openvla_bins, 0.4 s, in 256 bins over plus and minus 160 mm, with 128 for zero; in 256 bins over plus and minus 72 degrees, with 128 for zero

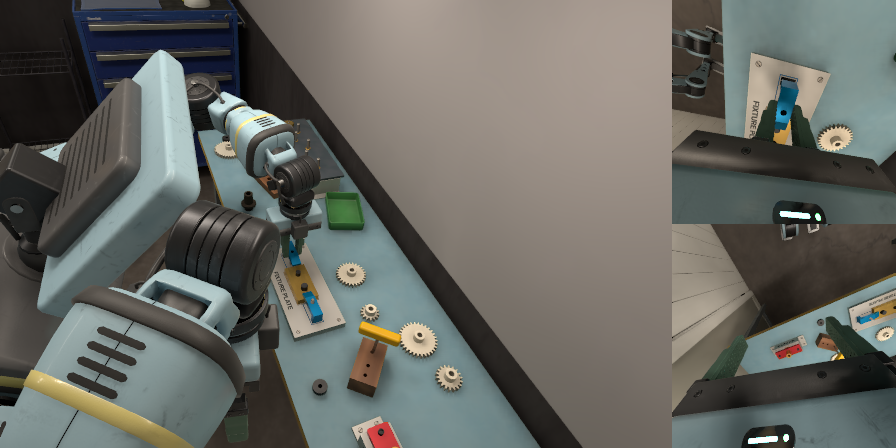R -113 175 487, -11 73 67, -19 -68 71, 110. L -101 59 985, -12 74 67, 91 -19 37, 20. Base. Camera 777, 11 -73 -67

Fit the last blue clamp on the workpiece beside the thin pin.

128 128 128 128 128 128 255 127 134 133 128 128 128 0 128 128 128
